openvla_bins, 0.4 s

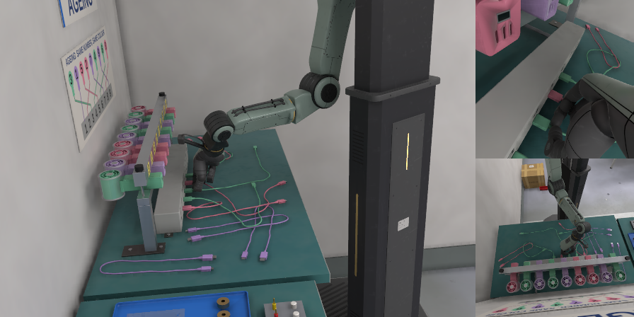R -129 102 1611, -20 96 18, -10 -20 97, 0, tips 22 47 129, 25 64 131, 8 54 76, -13 52 68. Base. Camera 713, -7 -92 -38

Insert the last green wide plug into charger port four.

128 127 128 128 128 128 10 127 118 131 126 140 131 128 127 136 128 126 135 128 128 128
